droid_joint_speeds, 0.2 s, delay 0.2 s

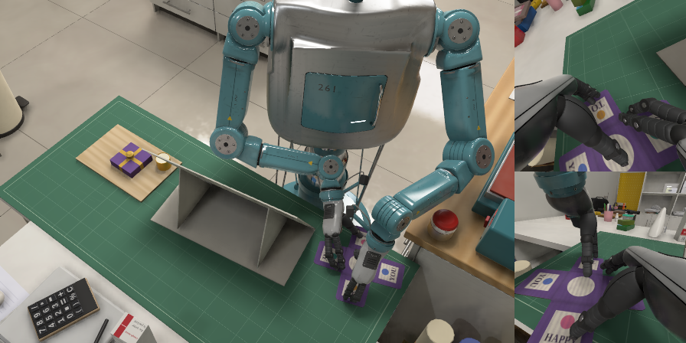R joints 31 15 -85 97 -33 -74 133, 408 43 772, 40 51 -76, 87 -47 15, 96, tips 18 -15 122, 21 106 124, 4 106 125. L joints 44 18 -57 87 31 -72 45, 484 47 784, -27 -12 -96, -95 20 24, 96, tips 15 12 123, 21 -106 124, 4 -101 125. Torso joints 316. Base. Camera 1065 -150 1916, -62 -5 -78, -7 100 -1

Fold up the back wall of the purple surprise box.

[0.14, -0.22, 0.12, -0.38, 0.11, -0.12, 0.16, 0.03, -0.003, 0.009, 0.001, 0.000, 0.000, 0.000, 0.000, 0.000, 0.000, 0.32, -0.31, -0.01, -0.78, 0.35, 0.29, -0.72, 0.00, 0.000, 0.000, 0.000, 0.000, 0.000, 0.000, -0.003, -0.011, 0.000, -0.003, 0.000, 0.000, 0.00]
